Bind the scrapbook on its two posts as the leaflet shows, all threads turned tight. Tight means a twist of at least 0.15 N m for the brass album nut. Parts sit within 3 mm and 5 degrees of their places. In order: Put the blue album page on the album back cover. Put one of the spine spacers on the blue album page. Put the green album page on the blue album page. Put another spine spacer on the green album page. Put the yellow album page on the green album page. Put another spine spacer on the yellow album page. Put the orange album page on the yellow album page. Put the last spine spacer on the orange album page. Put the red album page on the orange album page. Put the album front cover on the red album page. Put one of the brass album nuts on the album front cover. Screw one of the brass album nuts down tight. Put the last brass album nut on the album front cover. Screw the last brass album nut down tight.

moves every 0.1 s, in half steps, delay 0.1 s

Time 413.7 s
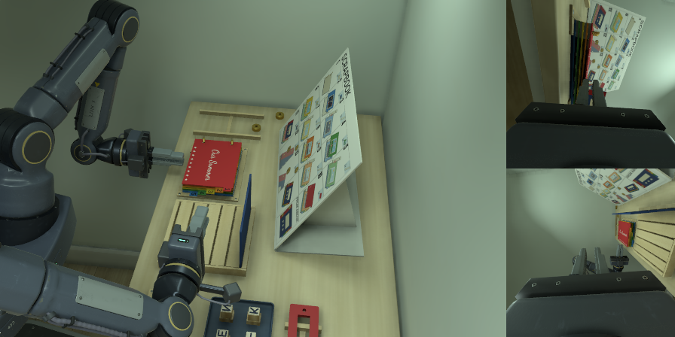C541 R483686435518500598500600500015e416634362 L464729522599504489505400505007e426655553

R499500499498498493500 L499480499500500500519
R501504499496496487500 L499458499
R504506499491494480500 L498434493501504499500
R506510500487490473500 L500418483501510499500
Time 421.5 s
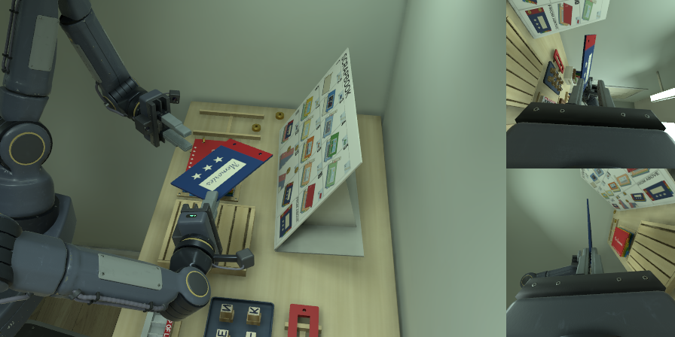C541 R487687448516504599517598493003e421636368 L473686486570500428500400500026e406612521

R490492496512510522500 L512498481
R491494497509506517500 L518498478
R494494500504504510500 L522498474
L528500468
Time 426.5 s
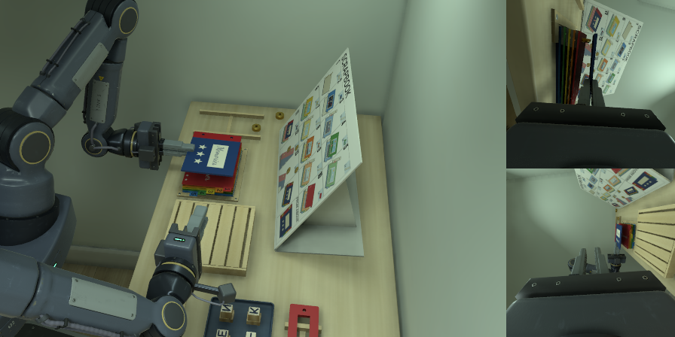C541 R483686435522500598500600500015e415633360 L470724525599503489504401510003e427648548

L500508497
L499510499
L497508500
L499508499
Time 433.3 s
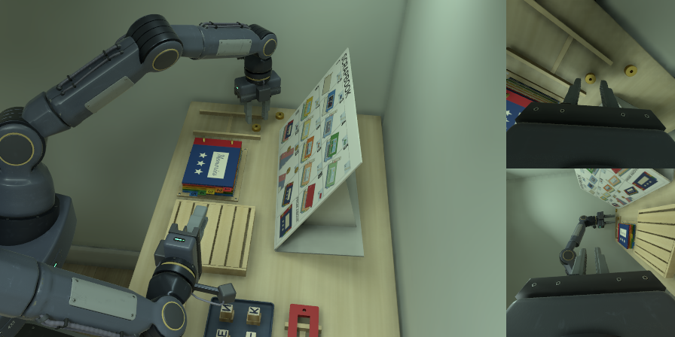C541 R483686435522500598500600500015e415633360 L508732567500600501591500541036e454647516

hold
hold
hold
L499496499
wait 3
L496508499
L494518500
L496524499499500501500
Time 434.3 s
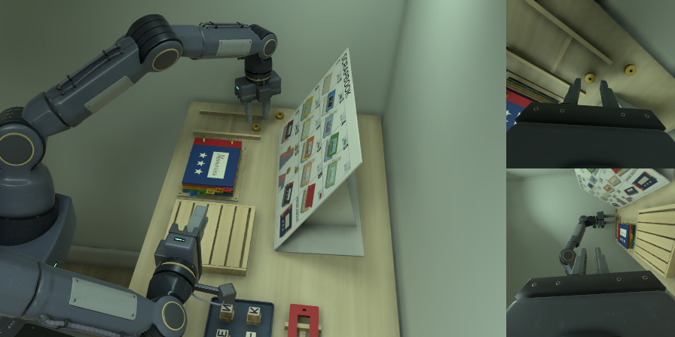C541 R483686435522500598500600500015e415633360 L508732567500600501591499541036e454647516

L497522500
L499520499
L499518499
hold
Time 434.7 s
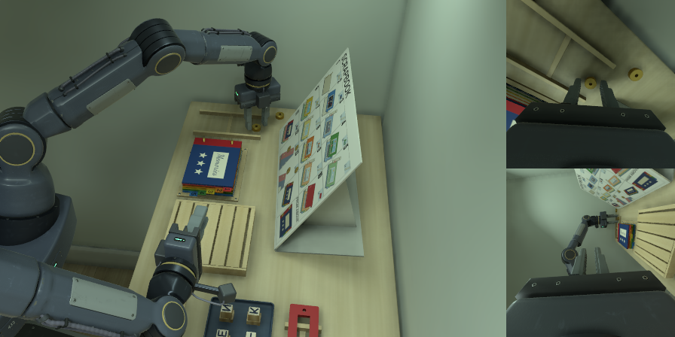C541 R483686435522500598500600500015e415633360 L508738568500600500591500541036e455650517

hold
hold
L497498500500500500464
hold
hold
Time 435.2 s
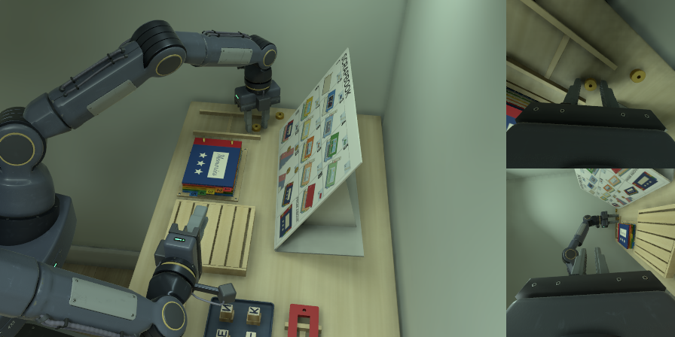C541 R483686435522500598500600500015e415633360 L508739567500600500591500541036e455651517

hold
hold
hold
L497494497
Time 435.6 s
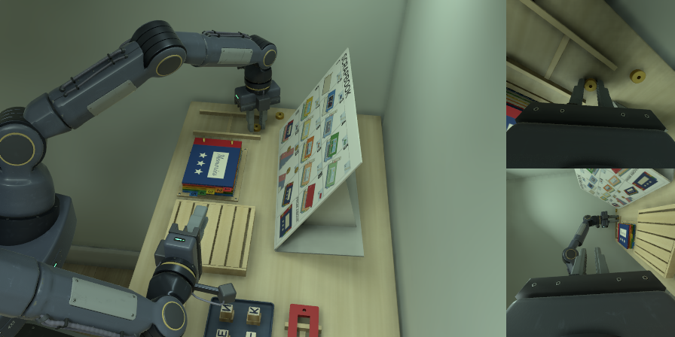C541 R483686435522500598500600500015e415633360 L508739568499600500591501541023e455651517

L497482497
L499466499
L494444497501498499500
L490430493501492499500
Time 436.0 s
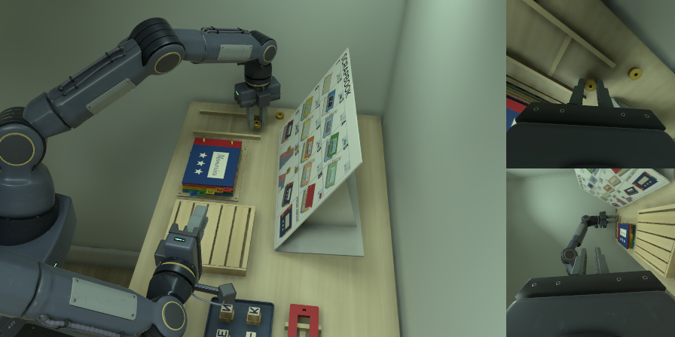C541 R483686435522500598500600500015e415633360 L508735567499600500591500541023e455649517

L477442483500480500500
L464468477499468501500
L459482471500462500500
L457484470500462500500
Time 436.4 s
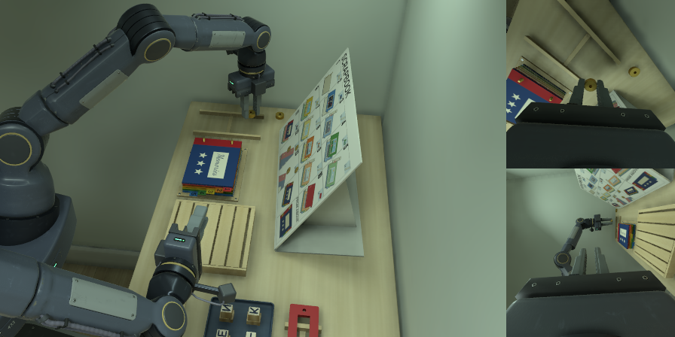C541 R483686435522500598500600500015e415633360 L503725564500600500583500556023e451640513

L460486470500462500500
L461488471500462500500
L459488471500462500500
L457486470500462500500
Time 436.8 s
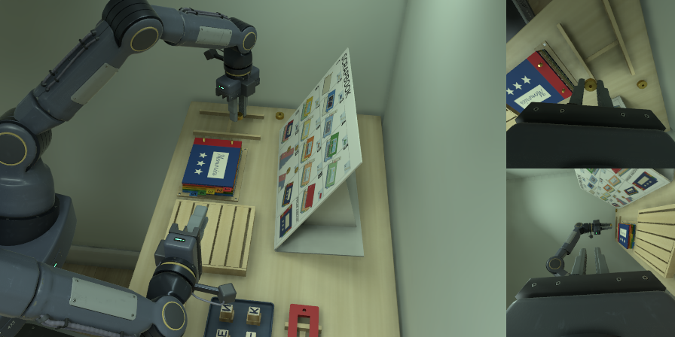C541 R483686435522500598500600500015e415633360 L495723558500600500564500576023e446631507

L459486471500462500500
L459486471500462500500
L459486471500462500500
L459486471500462500500
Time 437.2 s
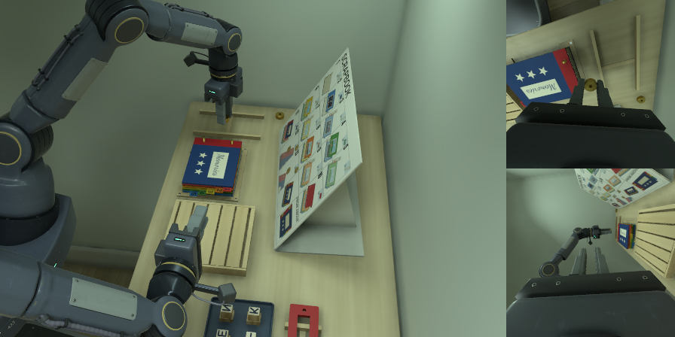C541 R483686435522500598500600500015e415633360 L486721552501600500541500591023e441624502

L459486471499462501500
L459486471499462501500
L461486471500464500500
L464492474500468500500
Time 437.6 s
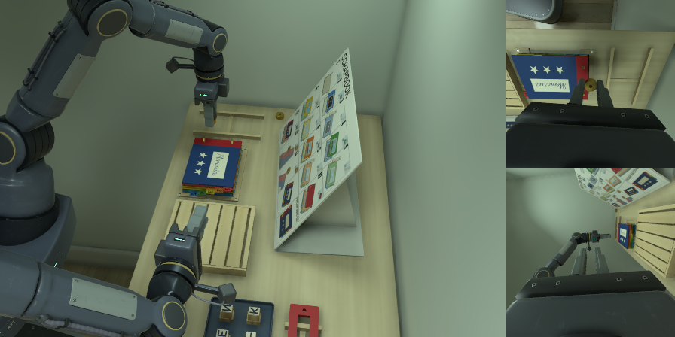C541 R483686435522500598500600500015e415633360 L478718546500600500514500599023e435618497

L474504481501478501500
L484514490501488501500
L493512496
hold
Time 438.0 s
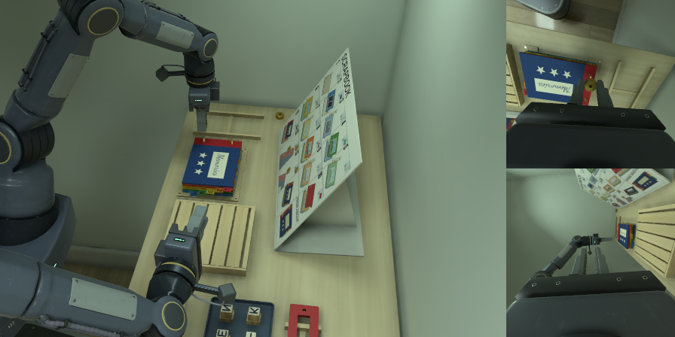C541 R483686435522500598500600500015e415633360 L474720542500600500500500600023e432616494

hold
hold
L499510499
L500522500
L500528500
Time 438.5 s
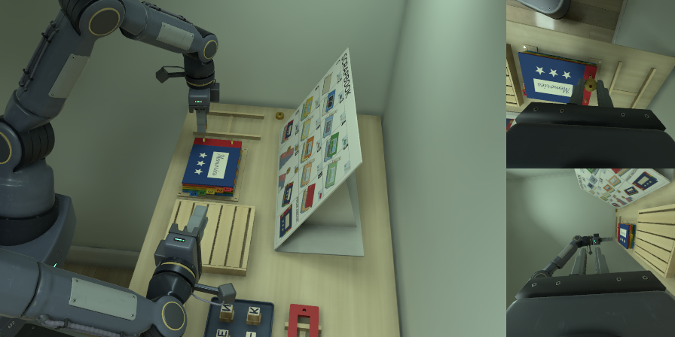C541 R483686435522500598500600500015e415633360 L474721542500600500500500600023e433616494

L501524499
L499518499
L499512499
L499508499
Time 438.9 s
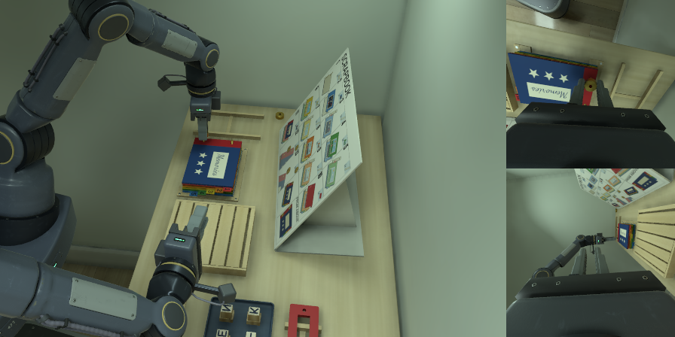C541 R483686435522500598500600500015e415633360 L474726543500600500500500600023e436619494

L499508499
L497508500
L497508500
L499504499
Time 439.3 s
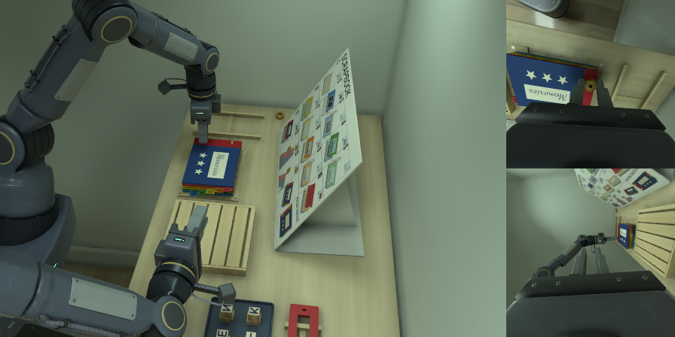C541 R483686435522500598500600500015e415633360 L474729543500600500500500600023e437620495

L499500499
L499500499
hold
L499500499499508499500
L499500499499544499500
L499500499500586500500
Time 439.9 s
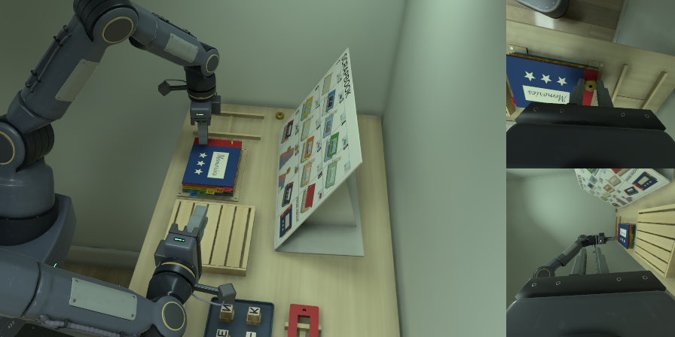C541 R483686435522500598500600500015e415633360 L474729543500600500502500600023e438620495

L499500499500608500500
L499500499500614500500
L499500499499614499500
L499500499499614499500
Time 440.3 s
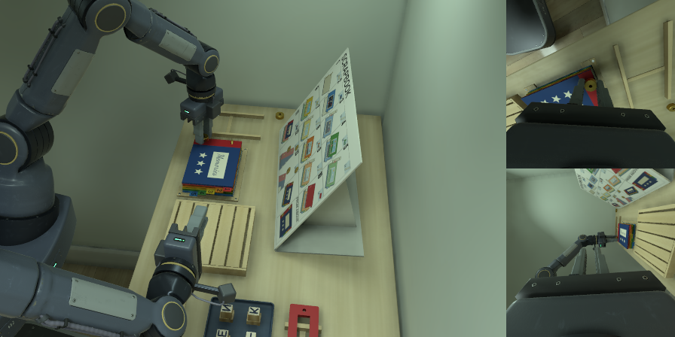C541 R483686435522500598500600500015e415633360 L474729543500600500565500576023e433618501

L499500499500612500500
L499500499500610500500
L499500499500612500500
L499500499500610500500
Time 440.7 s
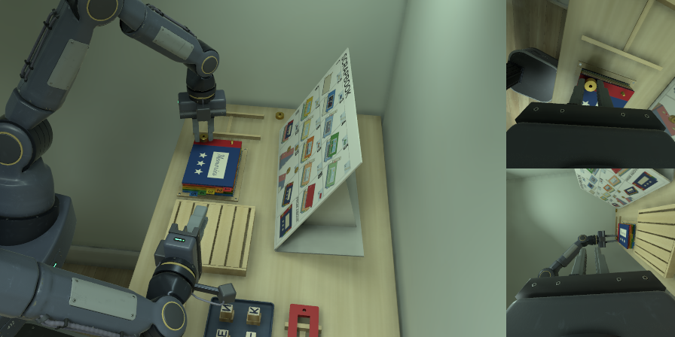C541 R483686435522500598500600500015e415633360 L474729543500600500600500505023e429617508

L499500499499610499500
L499500499499612499500
L499500499500614500500
L499500499500614500500
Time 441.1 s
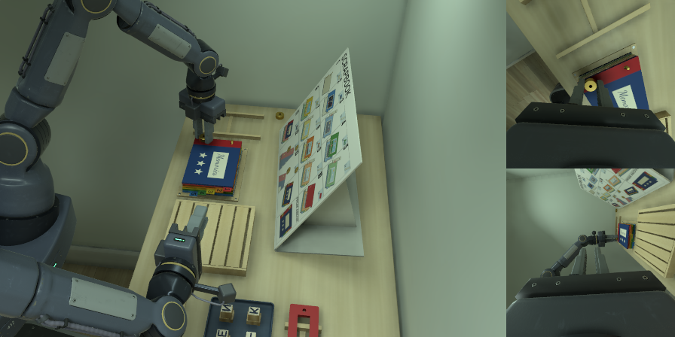C541 R483686435522500598500600500015e415633360 L475729543500600500573500432023e426617513

L499500499500612500500
L499500499500610500500
L499500499500612500500
L499500499499610499500
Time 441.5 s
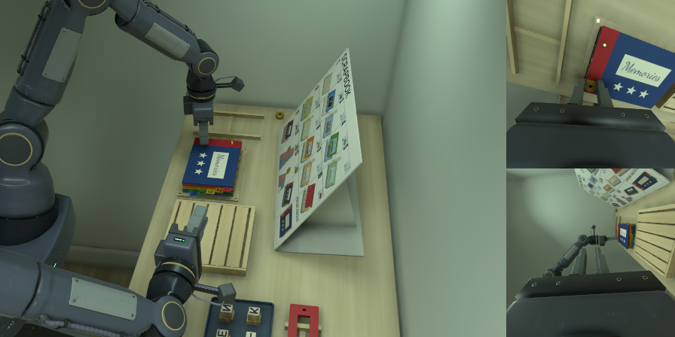C541 R483686435522500598500600500015e415633360 L475729543500600500501500400023e423617517

L499500499499612499500
L497500500500610500500
L497500500501612499500
L497500500501612499500
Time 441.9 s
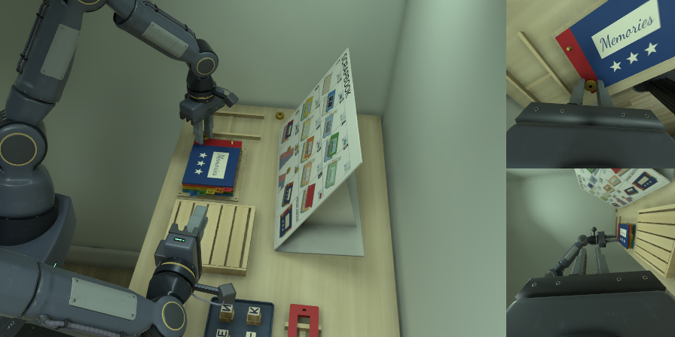C541 R483686435522500598500600500015e415633360 L475729543500600500429500430023e421618520

L497500500500612500500
L499500499500612500500
L499500499500614500500
L497500497500612500500
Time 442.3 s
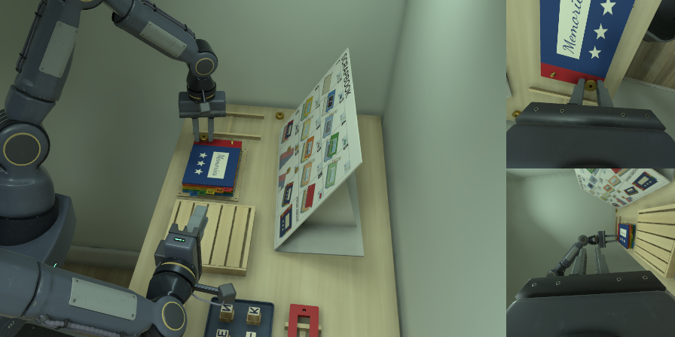C541 R483686435522500598500600500015e415633360 L475729543500600500400500503023e419618523

L496500499499610499500
L497500500499604499500
L497500500500568500500
L499500499500526500500
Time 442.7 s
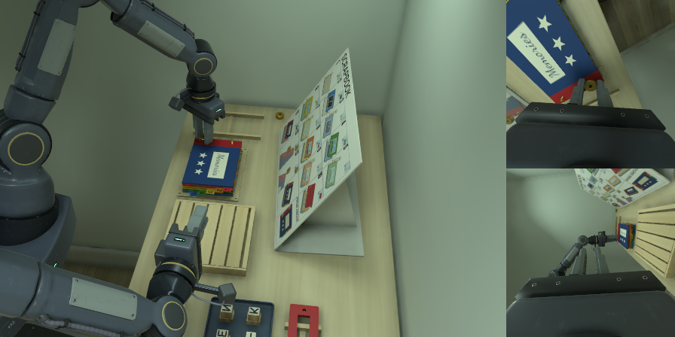C541 R483686435522500598500600500015e415633360 L475730543500600500432500573023e417619526

hold
hold
L499500499500498500510
hold
hold
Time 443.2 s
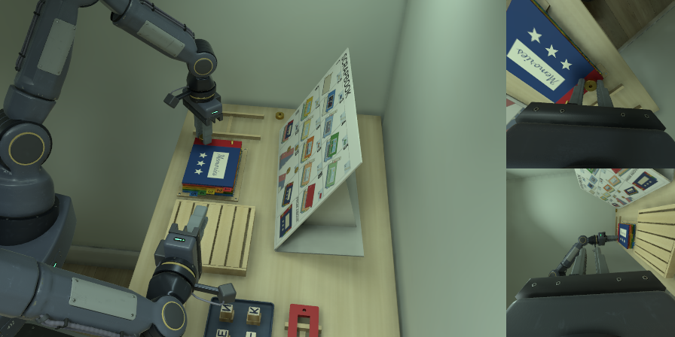C541 R483686435522500598500600500015e415633360 L475730543500600500441500581023e417620527

hold
hold
hold
L496496499500492500500
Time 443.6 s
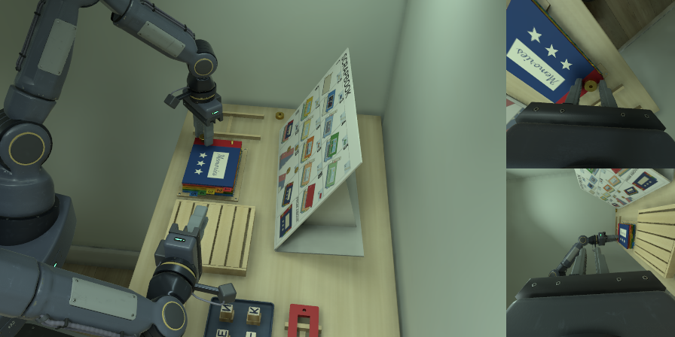C541 R483686435522500598500600500015e415633360 L475730543500600500441500581033e417620527

L496496499500454500500
L497498500500412500500
L499498499500390500500
L499498499500388500500
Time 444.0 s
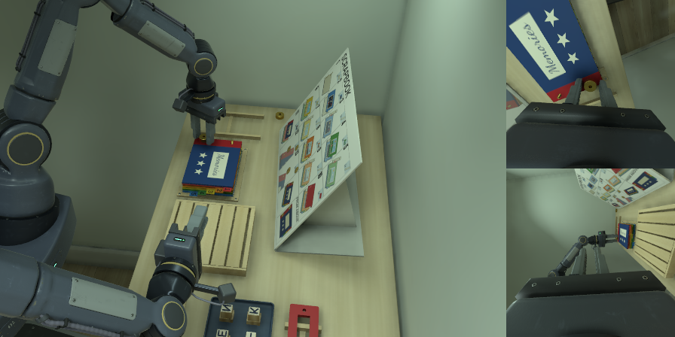C541 R483686435522500598500600500015e415633360 L474730543500600500413500549033e418619526

L499498499500388500500
L499498499501386501500
L499498499501386501500
L499498499500384500500
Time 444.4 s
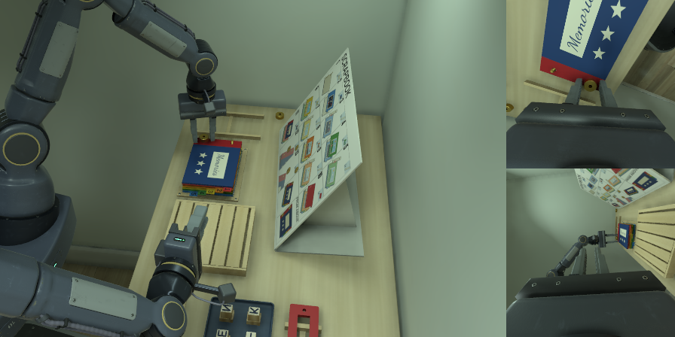C541 R483686435522500598500600500015e415633360 L474730542500600500405500470033e420618523

L497498500500388500500
L497498500500388500500
L499498499500386500500
L497498497500384500500
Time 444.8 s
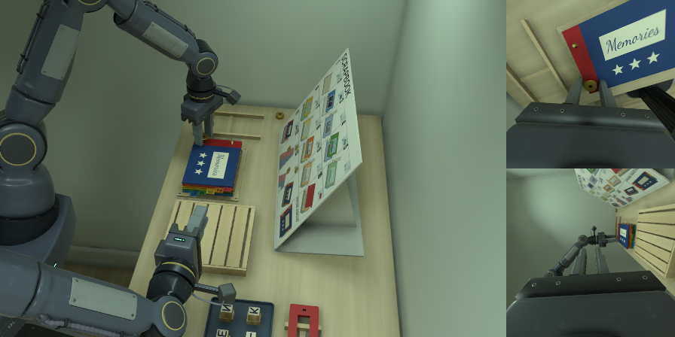C541 R483686435522500598500600500015e415633360 L475730543500600500458500409033e422618519

L497496500500388500500
L497496500500388500500
L499498499500386500500
L499498499500386500500
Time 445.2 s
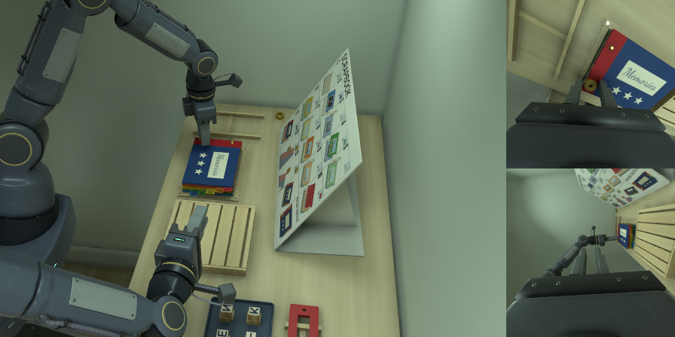C541 R483686435522500598500600500015e415633360 L474730543500600500537500407033e424617516

L497498500500384500500
L497498500500384500500e521502470
L499498499500388500500
L499496499500386500500
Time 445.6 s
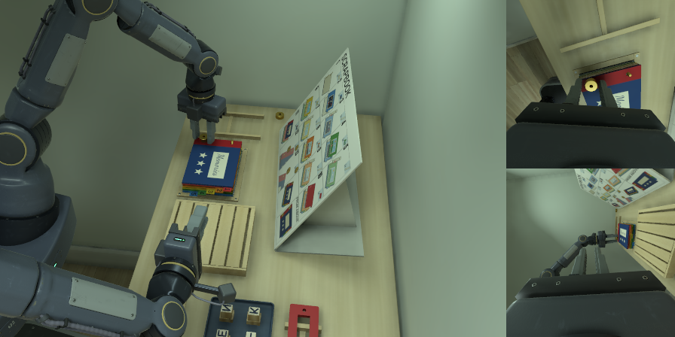C541 R483686435522500598500600500015e415633360 L474730543500600500594500465033e427617511

L499498499500386500500
L499498499500386500500
L499498499500386500500
L497498500500386500500
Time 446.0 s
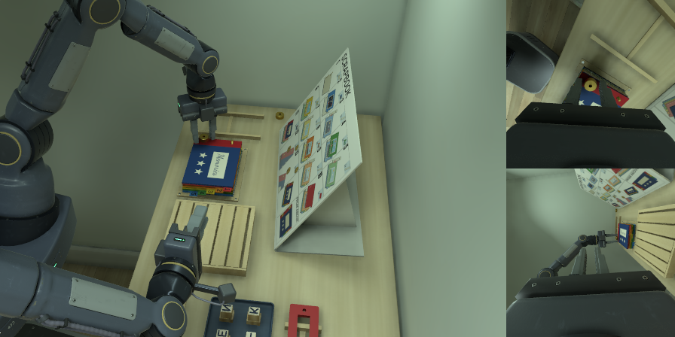C541 R483686435522500598500600500015e415633360 L475729543500600500589500545033e431617505

L497498500500388500500
L499498499500388500500
L499498499500388500500
L499498499500386500500
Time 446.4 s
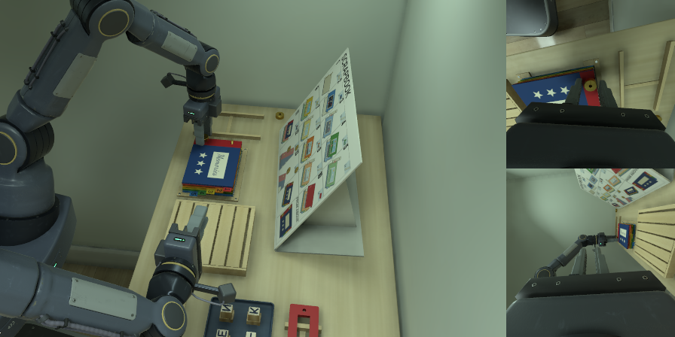C541 R483686435522500598500600500015e415633360 L475729543500600500527500596033e435619498

L497498500500388500500
L496498499500396500500
L499498499501430499500
L499498499
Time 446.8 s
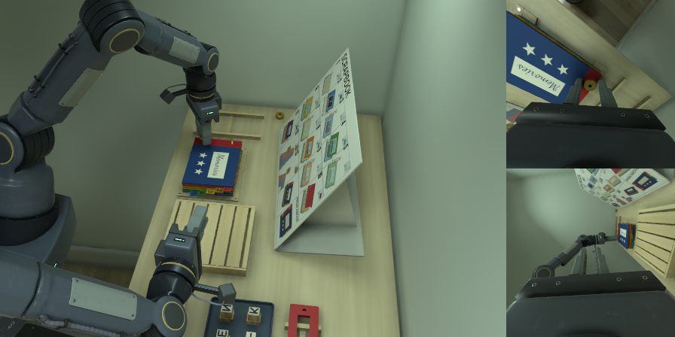C541 R483686435522500598500600500015e415633360 L474729543500600500453500588033e441622491

L497498500500496500500
hold
hold
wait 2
L499498499500500500468
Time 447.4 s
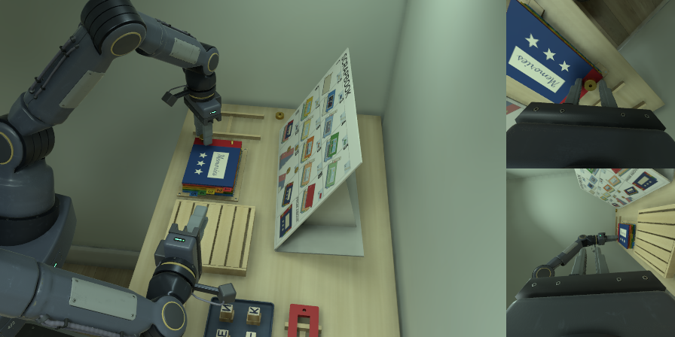C541 R483686435522500598500600500015e415633360 L474729543500600500449500586033e442623489

hold
hold
hold
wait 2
L497498500500526500500
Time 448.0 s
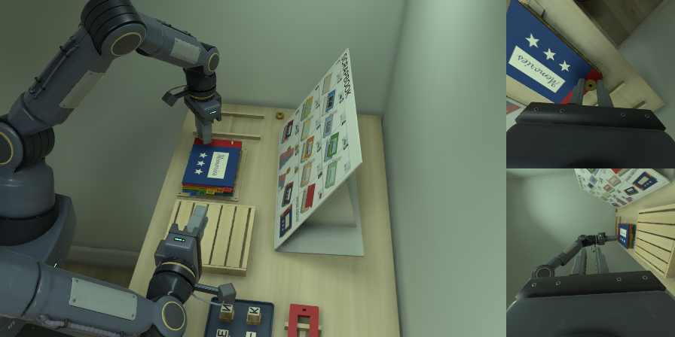C541 R483686435522500598500600500015e415633360 L475729543500600500448500586023e442623489

L497498500500570500500
L497498500500602500500
L497500500500612500500
L497500500500612500500
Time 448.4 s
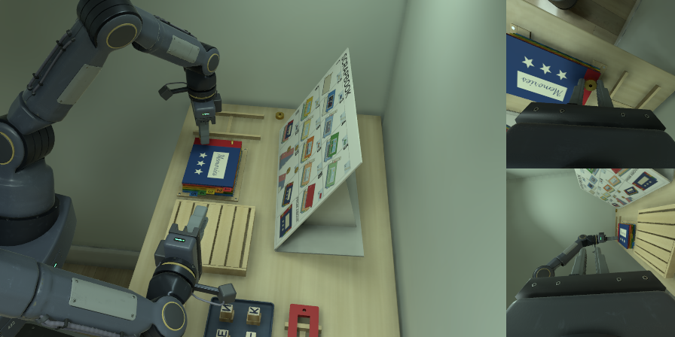C541 R483686435522500598500600500015e415633360 L475729543500600500489500599023e439621494

L497500500500612500500
L497500500500614500500
L497500500499614499500
L497500500499616499500
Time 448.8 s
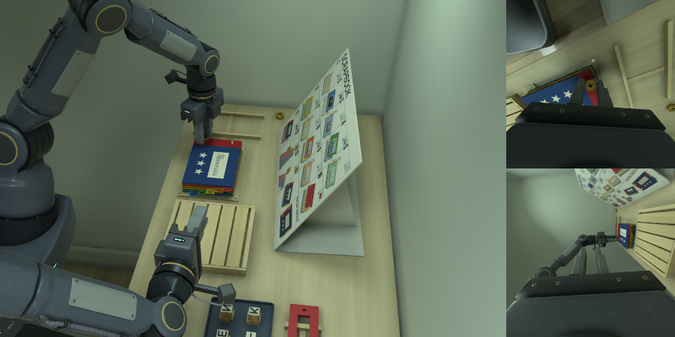C541 R483686435522500598500600500015e415633360 L475729543500600500564500576023e434618501

L497500500500616500500
L497500500500614500500
L497500500500614500500
L497500500500614500500
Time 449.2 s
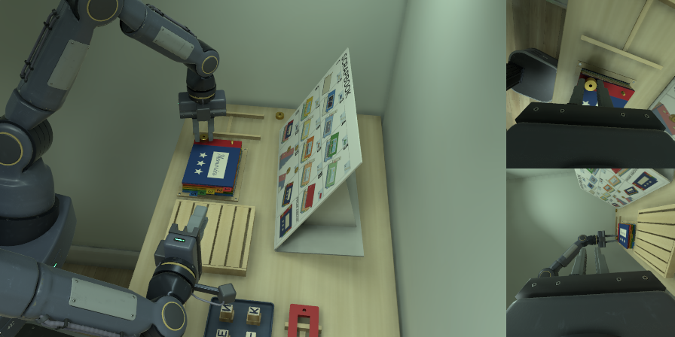C541 R483686435522500598500600500015e415633360 L475729543500600500600500504023e429617508

L497500500500612500500
L497500500500614500500
L497500500500614500500
L499500499499614499500
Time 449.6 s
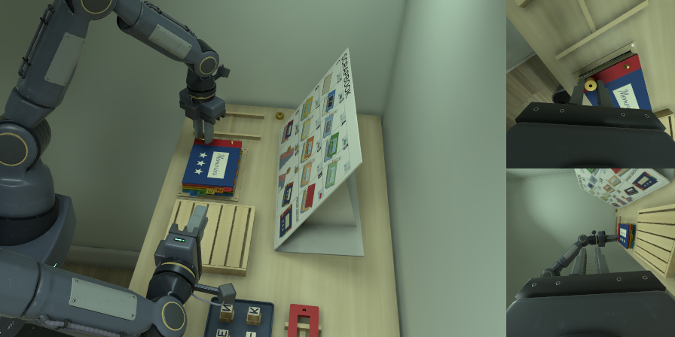C541 R483686435522500598500600500015e415633360 L475729543500600500570500429023e426617513

L499500499499614499500
L499500499500614500500
L499500499500614500500
L499500499500614500500
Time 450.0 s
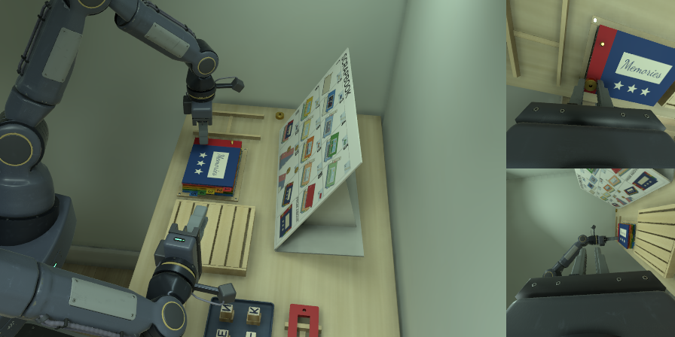C541 R483686435522500598500600500015e415633360 L475729543500600500496500400023e423617517

L499500499500614500500
L499500499499614499500
L497500497499614499500
L497500497500616500500
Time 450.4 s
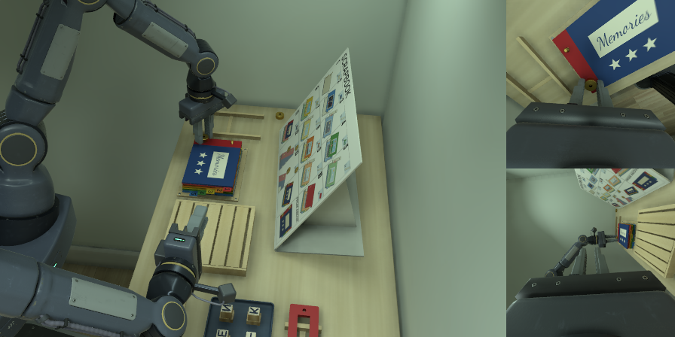C541 R483686435522500598500600500015e415633360 L475729543500600500424500435023e421618520

L497500497500614500500
L497500497500614500500
L497500497499614499500
L497500497499616499500
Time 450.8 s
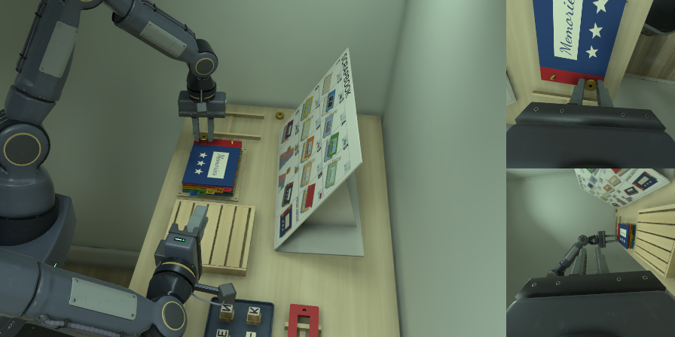C541 R483686435522500598500600500015e415633360 L475729543500600500401500512023e419619524

L497500497500614500500
L497500497500588500500
L497500497500544500500
hold
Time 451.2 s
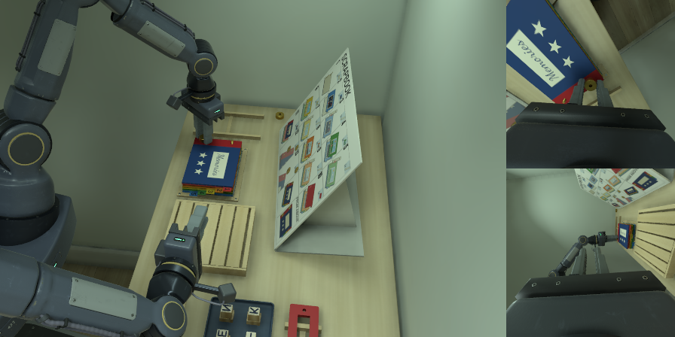C541 R483686435522500598500600500015e415633360 L475730543500600500437500578023e417619526

hold
L496500499499500499510
hold
hold
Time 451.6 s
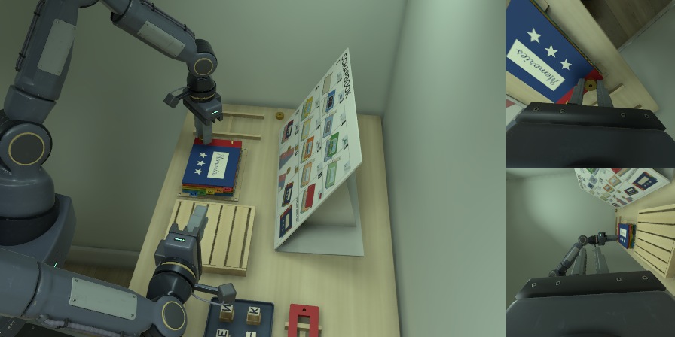C541 R483686435522500598500600500015e415633360 L475730543500600500442500581023e417619527

L500498500
L500496500500490500500
L499496499500452500500
L499498499500412500500
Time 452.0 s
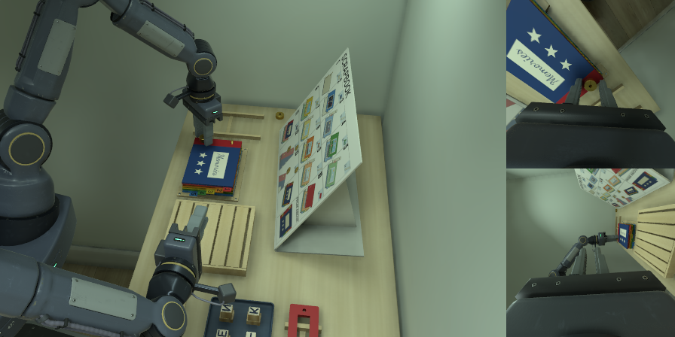C541 R483686435522500598500600500015e415633360 L475730543500600500440500580033e417620527

L499498499500392500500
L497498500501388501500
L497498500501386501500
L499498499500386500500
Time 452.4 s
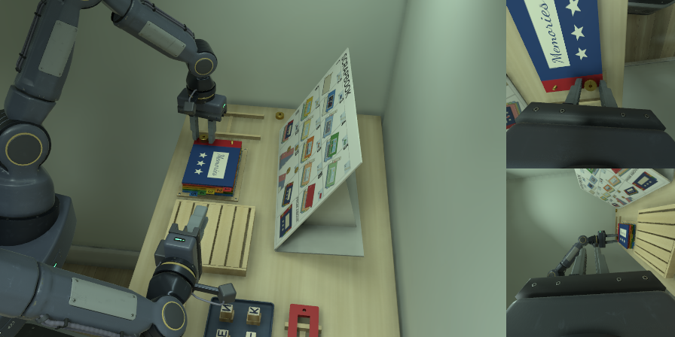C541 R483686435522500598500600500015e415633360 L474730543500600500402500522033e419619524

L499498499500384500500
L499498499500384500500
L499498499500386500500
L497498500500386500500
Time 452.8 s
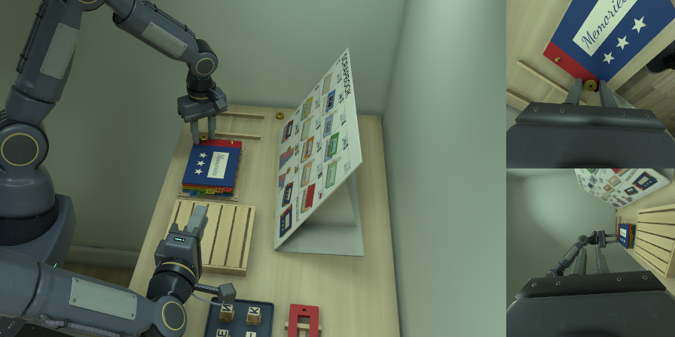C541 R483686435522500598500600500015e415633360 L475730543500600500418500443033e421618521

L496498499500386500500
L497498497500388500500
L499498499500388500500
L499498499500386500500
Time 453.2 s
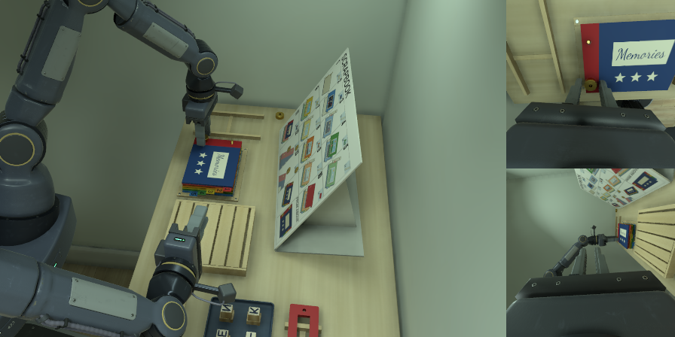C541 R483686435522500598500600500015e415633360 L474730543500600500486500401033e423617517

L497498500500386500500
L497498500500386500500
L499498499500388500500
L499498499500386500500
